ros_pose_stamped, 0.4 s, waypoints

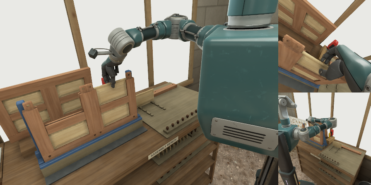R 526 -124 303, 6 -3 -100, 90 -42 6, 21, tips 15 29 125, 24 65 125, 6 65 126, -10 40 63, -22 40 57. Base. Camera 69 388 567, 47 -77 -43, -87 -49 -8
pose: {position: {x: 0.5264, y: -0.1237, z: 0.3027}, orientation: {x: 0.844, y: 0.536, z: 0.015, w: 0.029}}
gripper: {position: 0.0211}
thumb: {thumb_x: 0.0147, thumb_y: 0.0290, thumb_z: 0.1248}
index: {index_x: 0.0239, index_y: 0.0649, index_z: 0.1254}
middle: {middle_x: 0.0065, middle_y: 0.0653, middle_z: 0.1256}
ring: {ring_x: -0.0099, ring_y: 0.0400, ring_z: 0.0633}
little: {little_x: -0.0218, little_y: 0.0401, little_z: 0.0566}
base: {forward: 0.0000, left: 0.0000, turn_left: 0.000}

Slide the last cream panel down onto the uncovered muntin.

pose: {position: {x: 0.5268, y: -0.1242, z: 0.3071}, orientation: {x: 0.844, y: 0.536, z: 0.015, w: 0.029}}
gripper: {position: 0.0217}
thumb: {thumb_x: 0.0148, thumb_y: 0.0293, thumb_z: 0.1248}
index: {index_x: 0.0239, index_y: 0.0648, index_z: 0.1254}
middle: {middle_x: 0.0064, middle_y: 0.0651, middle_z: 0.1256}
ring: {ring_x: -0.0099, ring_y: 0.0402, ring_z: 0.0660}
little: {little_x: -0.0217, little_y: 0.0398, little_z: 0.0583}
